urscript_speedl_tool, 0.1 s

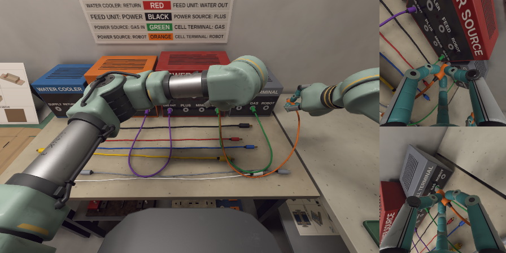R 365 336 454, 0 66 75, 0 75 -66, 10, tips 0 -10 144, 14 6 146, -13 6 146. L 95 315 449, -1 68 73, -1 -73 68, 12, tips 0 12 145, 14 -7 146, -14 -7 146. Base. Head 0 45. Camera 529, 0 71 71, 100 0 0

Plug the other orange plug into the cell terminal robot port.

speedl(in_tool([-0.001, 0.046, 0.176, 0.00, 0.00, 0.00]), a=5) # right
rq_move(255) # right
set_thumb([0.000, 0.000, 0.000]) # right
set_index([0.000, 0.000, 0.000]) # right
set_middle([0.000, 0.000, 0.000]) # right
speedl(in_tool([-0.002, 0.007, 0.145, -0.02, -0.08, -0.01]), a=5) # left
rq_move(255) # left
set_thumb([0.000, 0.000, 0.000]) # left
set_index([0.000, 0.000, 0.000]) # left
set_middle([0.000, 0.000, 0.000]) # left
set_base([0.000, 0.000, 0.00])
set_head([0.00, 0.00])
